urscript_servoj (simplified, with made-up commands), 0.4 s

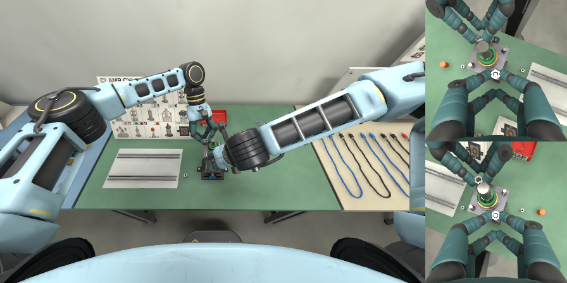R joints 113 28 -116 136 -115 65 5, 372 -31 188, 42 16 -89, 35 -94 0, 7, tips 18 -12 130, 19 11 131, -19 5 128, -19 -5 128. L joints 87 17 -92 71 114 -94 -16, 453 31 186, -43 -16 -89, -35 94 0, 7, tips 19 10 130, 19 -13 130, -19 -5 128, -19 5 128. Torso joints 783. Base. Head 0 54. Camera 127 1 623, 58 0 -81, 0 -100 0
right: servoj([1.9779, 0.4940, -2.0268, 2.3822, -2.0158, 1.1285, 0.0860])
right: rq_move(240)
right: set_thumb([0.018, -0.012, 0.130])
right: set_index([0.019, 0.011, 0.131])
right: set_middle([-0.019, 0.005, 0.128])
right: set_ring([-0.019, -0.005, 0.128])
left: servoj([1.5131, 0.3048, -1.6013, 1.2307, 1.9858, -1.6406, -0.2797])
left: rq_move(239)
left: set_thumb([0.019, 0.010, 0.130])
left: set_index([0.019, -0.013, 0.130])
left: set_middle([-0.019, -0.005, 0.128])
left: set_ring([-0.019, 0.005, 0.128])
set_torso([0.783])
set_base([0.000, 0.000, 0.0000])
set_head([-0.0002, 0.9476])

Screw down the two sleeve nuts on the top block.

right: servoj([1.9551, 0.4132, -1.9890, 2.3483, -1.9870, 1.2354, 0.2782])
right: rq_move(255)
right: set_thumb([0.019, 0.012, 0.117])
right: set_index([0.019, -0.024, 0.107])
right: set_middle([-0.019, -0.022, 0.109])
right: set_ring([-0.019, 0.022, 0.109])
left: servoj([1.5136, 0.2245, -1.6019, 1.1397, 1.9616, -1.7164, -0.4421])
left: rq_move(255)
left: set_thumb([0.019, -0.010, 0.120])
left: set_index([0.019, 0.018, 0.111])
left: set_middle([-0.019, 0.019, 0.112])
left: set_ring([-0.019, -0.020, 0.112])
set_base([0.000, 0.000, 0.0001])
